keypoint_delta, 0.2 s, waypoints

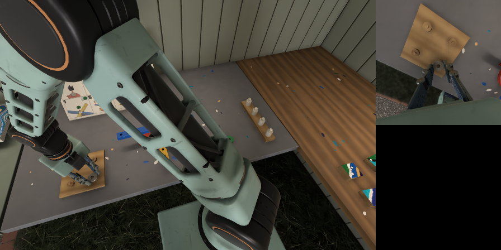R -340 607 229, 0 100 -1, 47 0 88, 31. Base. Camera 647, 0 81 59, 100 0 0

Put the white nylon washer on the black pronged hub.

R500500500504499509495499491
